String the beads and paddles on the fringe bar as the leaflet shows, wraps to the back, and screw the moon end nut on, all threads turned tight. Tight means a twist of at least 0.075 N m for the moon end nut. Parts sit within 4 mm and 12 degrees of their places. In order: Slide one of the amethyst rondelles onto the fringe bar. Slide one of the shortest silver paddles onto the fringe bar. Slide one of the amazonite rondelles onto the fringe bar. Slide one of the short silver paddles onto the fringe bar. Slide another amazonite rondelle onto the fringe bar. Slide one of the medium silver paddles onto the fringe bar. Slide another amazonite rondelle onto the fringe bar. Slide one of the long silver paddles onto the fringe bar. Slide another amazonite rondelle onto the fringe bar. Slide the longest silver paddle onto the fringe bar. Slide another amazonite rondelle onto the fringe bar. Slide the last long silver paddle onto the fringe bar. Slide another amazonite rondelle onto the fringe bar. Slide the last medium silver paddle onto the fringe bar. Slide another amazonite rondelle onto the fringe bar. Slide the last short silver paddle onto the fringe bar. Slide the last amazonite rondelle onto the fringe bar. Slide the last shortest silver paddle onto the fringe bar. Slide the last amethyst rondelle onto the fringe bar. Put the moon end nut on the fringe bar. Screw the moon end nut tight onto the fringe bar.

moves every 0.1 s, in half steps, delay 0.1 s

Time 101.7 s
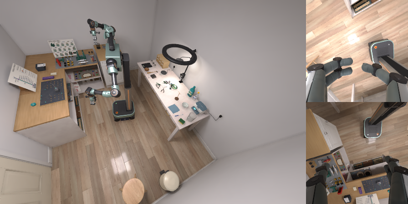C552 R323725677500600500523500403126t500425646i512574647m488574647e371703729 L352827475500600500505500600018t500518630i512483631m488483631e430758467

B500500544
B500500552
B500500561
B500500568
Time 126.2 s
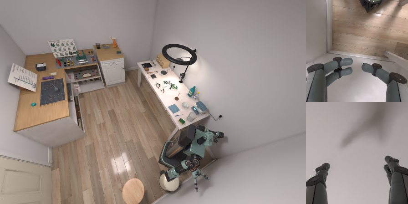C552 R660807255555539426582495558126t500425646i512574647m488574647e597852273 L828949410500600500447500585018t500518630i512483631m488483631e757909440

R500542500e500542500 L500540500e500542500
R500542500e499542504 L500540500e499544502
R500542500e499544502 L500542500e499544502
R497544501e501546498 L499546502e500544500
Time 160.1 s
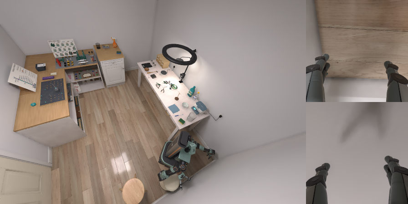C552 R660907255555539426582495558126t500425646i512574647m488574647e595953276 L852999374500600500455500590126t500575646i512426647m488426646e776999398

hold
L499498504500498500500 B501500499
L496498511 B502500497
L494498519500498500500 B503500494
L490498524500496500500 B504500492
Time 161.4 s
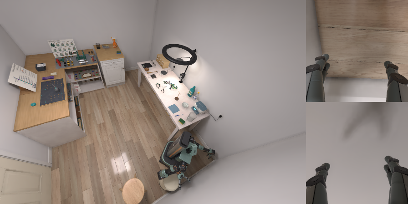C552 R656907254548539422586495551126t500425646i512574647m488574647e594953281 L852999374500600500455500589126t500575646i512426647m488426646e777999402

L473498565500490500500 B511499477
L473500567500490500500 B512499476
L472498569500490500500 B513499475
L472500571499490502500 B513499475
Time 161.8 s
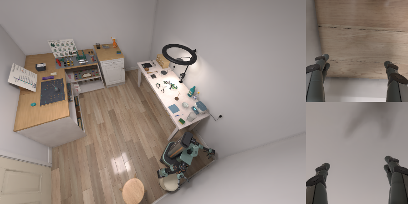C552 R653907253543539419589495545126t500425646i512574647m488574647e593953284 L851999374501600500455500589126t500575646i512426647m488426646e779999407

L472500571499490502500 B512499476
L472498571500490500500 B512499475
L473498567500490500500 B512499476
L475498566500492500500 B512499477
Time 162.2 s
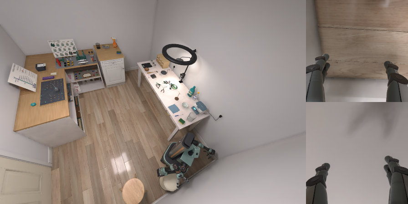C552 R650907253537539416592495538126t500425646i512574647m488574647e592953288 L851999374500600500455500589126t500575646i512426647m488426646e783999415

L476500564500492500500 B511500477
L475500561499492502500 B511500478
L477498555499492502500 B510499480
L479498554500492500500 B510499481
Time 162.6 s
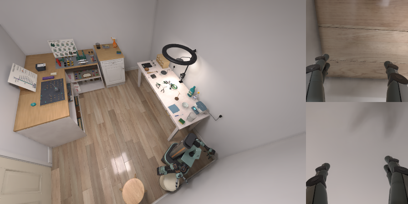C552 R647907253531539414595495532126t500425646i512574647m488574647e591953292 L852999374500600500455500590126t500575646i512426647m488426646e789999423

L481498549500492500500 B508499482
L483500545500494500500 B507500484
L485498537500494500500 B507500487
L487498532 B506500489
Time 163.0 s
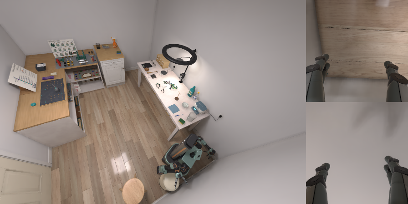C552 R644907253527539412596495527126t500425646i512574647m488574647e591953295 L851999374501600501455500589126t500575646i512426647m488426646e795995429

L491498526499496502500 B505499491
L493498521 B503499493
L496498511 B502500495
L498500506
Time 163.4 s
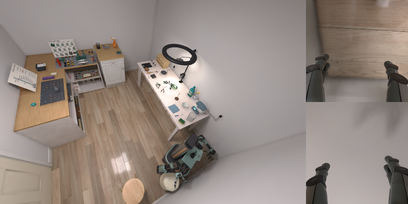C552 R643907253524539411597495524126t500425646i512574647m488574647e591953297 L851999374500600500455500589126t500575646i512426647m488426646e800987431

L499500502
hold
hold
L517504500501500498500
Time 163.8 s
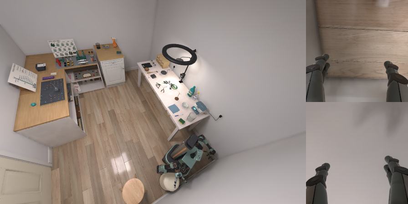C552 R643907253524539411597495524126t500425646i512574647m488574647e591953297 L852999374500600500456500590126t500575646i512426647m488426646e801985431

L536510500502500494500
L555516500504500493500
L563518501505500491500
L568520500505500491500
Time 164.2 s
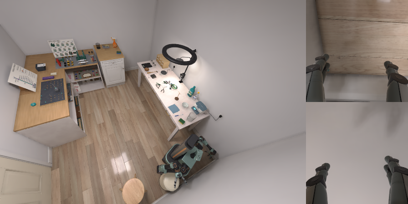C552 R643907253524539411597495524126t500425646i512574647m488574647e591953297 L860999374503600502456500590126t500575646i512426647m488426646e800992426

L566520499506500489500
L566520497504500489500
L564520499504500489500
L554518497
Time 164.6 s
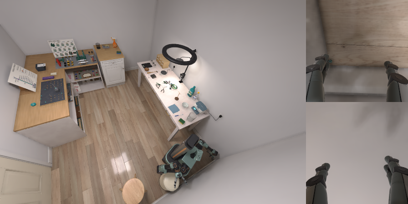C552 R643907253524539411597495524126t500425646i512574647m488574647e591953297 L874999374510599505456500590126t500575646i512426647m488426646e802999414

L544516496
L533512497501498496500
L522508497
L511504498501500498500
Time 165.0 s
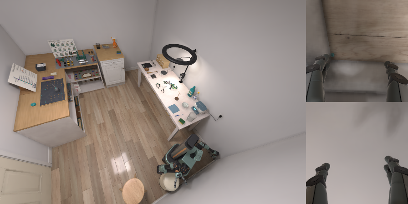C552 R643907253524539411597495524126t500425646i512574647m488574647e591953297 L882999373512599506455500589126t500575646i512426647m488426646e805999404

L509502499
hold
hold
hold
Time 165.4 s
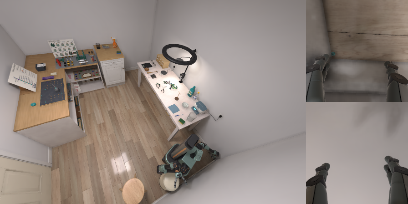C552 R643907253524539411597495524126t500425646i512574647m488574647e591953297 L884999373513599506455500589126t500575646i512426647m488426646e806999402

L504508499499500502500
L509518499501500504500
L511526498501500504500
L511526498499500504500
L510526497499500504500
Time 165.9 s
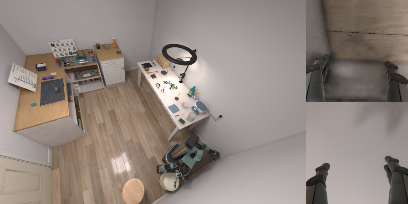C552 R643907253524539411597495524126t500425646i512574647m488574647e591953297 L886999372510599506455499589126t500575646i512426647m488426646e807999397

L507522498
L504518499
L501516498500500500500
L501510498
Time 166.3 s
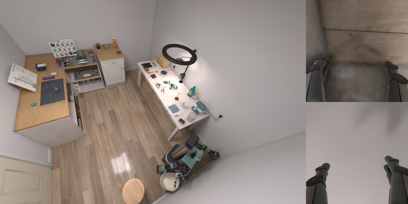C552 R643907253524539411597495524126t500425646i512574647m488574647e591953297 L887999372508599506455499589126t500575646i512426647m488426646e810999392

L500504500
hold
L500500500
hold
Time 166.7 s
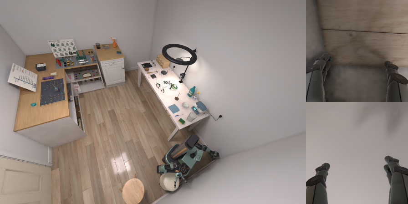C552 R643907253524539411597495524126t500425646i512574647m488574647e591953297 L887999372508600506455499589126t500575646i512426647m488426646e810999390

hold
hold
L500502500
L500504500
L501506498
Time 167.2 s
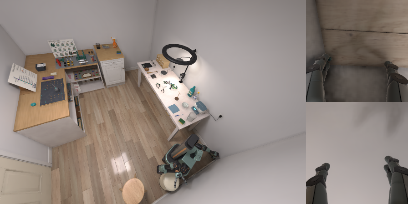C552 R643907253524539411597495524126t500425646i512574647m488574647e591953297 L887999372508600506455499589126t500575646i512426647m488426646e810999390

L501506498
L501504498
L500502500
L500502500
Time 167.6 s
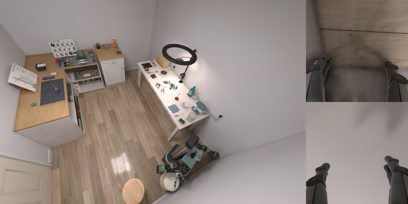C552 R643907253524539411597495524126t500425646i512574647m488574647e591953297 L887999371508600506455499589126t500575646i512426647m488426646e810999389

hold
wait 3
L499502502
L496502505
L494500506i500499500
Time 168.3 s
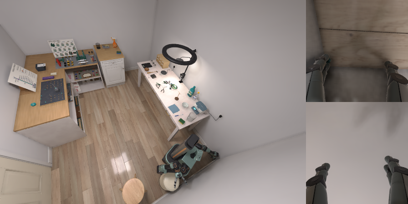C552 R643907253524539411597495524126t500425646i512574647m488574647e591953297 L887999372509600505455499589126t500575646i512426647m488426646e810999389

L494500506m500501501
L494500506
L494500506i500501500
L496500507i500502500m500503501
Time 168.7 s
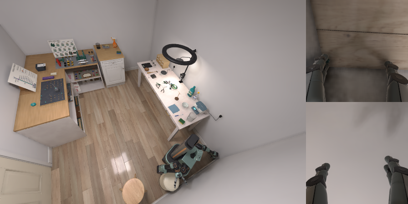C552 R643907253524539411597495524126t500425646i512574647m488574647e591953297 L886999373509599505455499589126t500575646i512424646m488424646e809999391

L496500507
L496500505m500504501
Li500501500
Lm500504502
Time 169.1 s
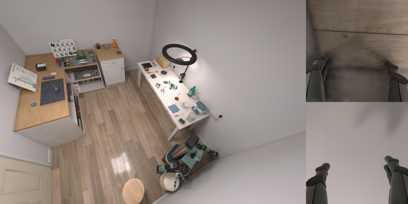C552 R643907253524539411597495524126t500425646i512574647m488574647e591953297 L885999374509600505455499589126t500575646i512426646m488425646e808999392

hold
L499500502
L494500506
L488500511i500500501
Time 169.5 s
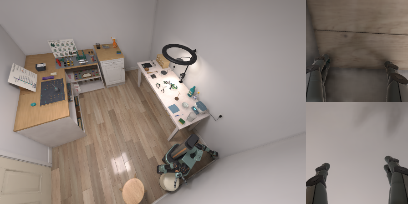C552 R643907253524539411597495524126t500425646i512574647m488574647e591953297 L885999374509600505455499589126t500575646i512426646m488425647e808999393

L485500514
L482500515m500504501
L482502517
L482500515
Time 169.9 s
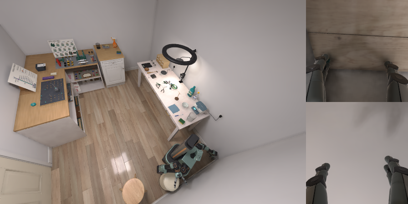C552 R643907253524539411597495524126t500425646i512574647m488574647e591953297 L882999377509599505455499589126t500575646i512426647m488426647e806999397

L482500515i500501500
L482500515
L484500516i500501500
L484500516m500502501
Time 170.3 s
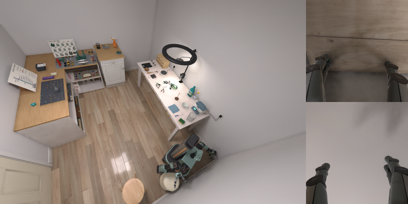C552 R643907253524539411597495524126t500425646i512574647m488574647e591953297 L879999380509599505455499589126t500575646i512426647m488427647e803999403

L482500515
L480500514
L482500515
L485500514
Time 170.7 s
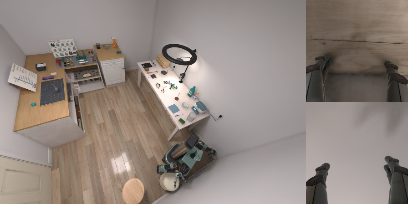C552 R643907253524539411597495524126t500425646i512574647m488574647e591953297 L875999383509599505455499589126t500575646i512426647m488426647e801999408

L485500514
L484500516
L484500516m500502501
L485500514
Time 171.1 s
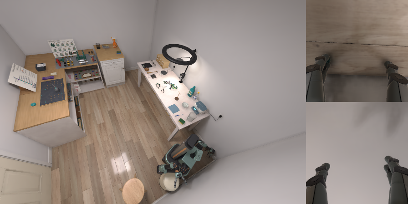C552 R643907253524539411597495524126t500425646i512574647m488574647e591953297 L872999386509599505455499589126t500575646i512426647m488426647e799999413

L491500508
L497500503
Lm500502500
L499498502
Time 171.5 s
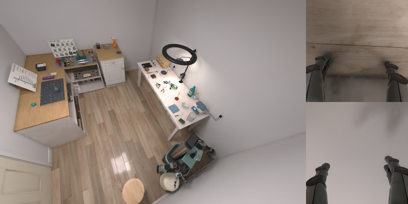C552 R643907253524539411597495524126t500425646i512574647m488574647e591953297 L870999387509599505455499589126t500575646i512426647m488426647e798999416

L500496500
L500494500
L500492500
L500488500m500499500
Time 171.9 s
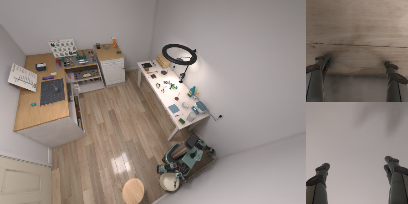C552 R643907253524539411597495524126t500425646i512574647m488574647e591953297 L870999388508600505455499589126t500575646i512426647m488428647e798999416

L501486498
L500488500i500499500
L500492500m500499500
L500494500
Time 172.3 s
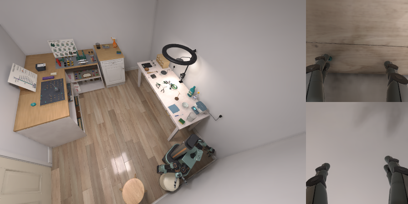C552 R643907253524539411597495524126t500425646i512574647m488574647e591953297 L870999388508599506455499589126t500575646i512426647m488426647e798999418

hold
Li500501500
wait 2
L504496495t500492500i500508500m500509500
L508494490t500488500i500512500m500512500
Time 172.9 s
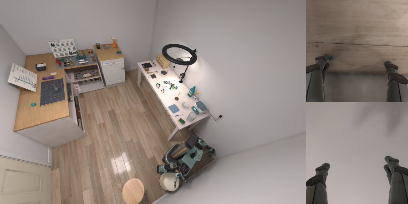C552 R643907253524539411597495524126t500425646i512574647m488574647e591953297 L870999388508600506455499589126t500575646i512427647m488426647e798999418

L509494486499500502500t500489500i500511500m500511500
L509494486t500491499i500510499m500511499
L509496486499500502500t500493500i500511500m500511500
L509498486499500502500t500494500i500511500m500511500
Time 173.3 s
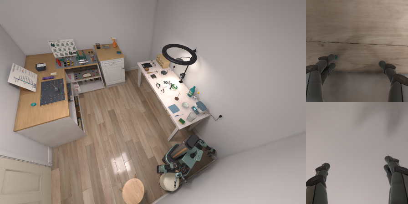C552 R643907253524539411597495524126t500425646i512574647m488574647e591953297 L872999385507600505455499589105t500562646i512440647m488440647e800999415

L510500484t500494500i500512500m500512500
L511498487499500504500t500493500i500511497m500512497
L511498487t500493499i500511492m500512492
L509498486497500501500t500492500i500513486m500513486
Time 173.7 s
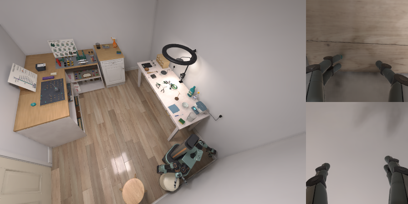C552 R643907253524539411597495524126t500425646i512574647m488574647e591953297 L874999382505600504455498589079t500553646i512456645m488457645e801999411

L509500486497500501500t500492497i500512487m500511487
L511498487499500504500t500491494i500511492m500510492
L509498486499500504500t500491490i500510496m500510496
L510498484t500488487i500510499m500510499
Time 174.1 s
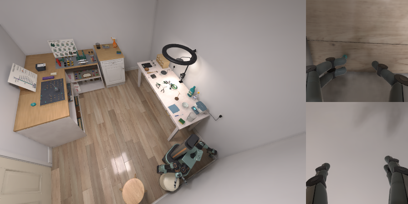C552 R643907253524539411597495524126t500425646i512574647m488574647e591953297 L876999379503600503455499589054t500542642i512471631m488471631e803999407

L509500486499500502500t500489490i500506500
L511498487499500504500t500491494i500505500m500505500
L509498486t500494498i500505500m500505500
L509498486497500503500t500495499
